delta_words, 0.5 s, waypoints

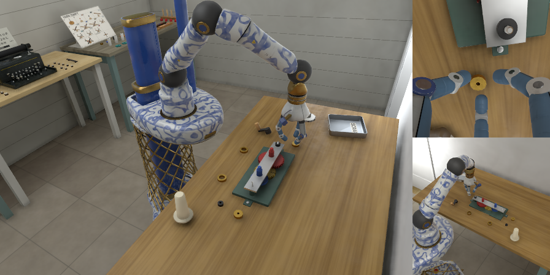R 263 617 856, 0 100 0, -36 0 93, 34, tips 0 -24 146, 22 13 146, -22 13 146. Base. Camera 1504, -5 57 82, 100 8 0

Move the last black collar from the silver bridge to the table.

R left 57 up 41 near 36 cw 48 close 7t500502499i497498501m503498501 B500500500
